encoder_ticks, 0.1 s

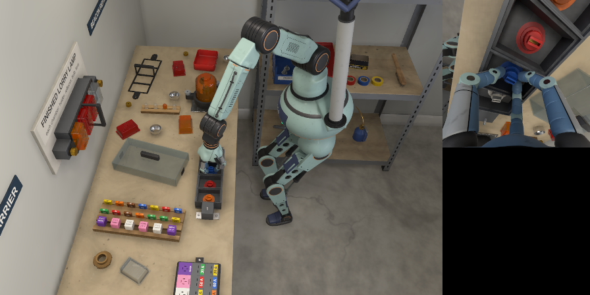R joints -36 40 97 -15 34 58, 430 305 38, 9 -2 -100, 98 -17 9, 19, tips 0 -30 147, 9 6 147, -9 7 147. Torso joints 271. Base. Camera 506 1306 1323, -8 -65 -76, -99 12 0
1644,2507,3149,1873,2434,2705,19,0,-30,147,9,6,147,-9,7,147,271,0,0,2048

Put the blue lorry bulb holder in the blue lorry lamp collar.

1646,2513,3142,1876,2437,2700,20,0,-35,146,10,6,147,-9,6,147,271,0,0,2048
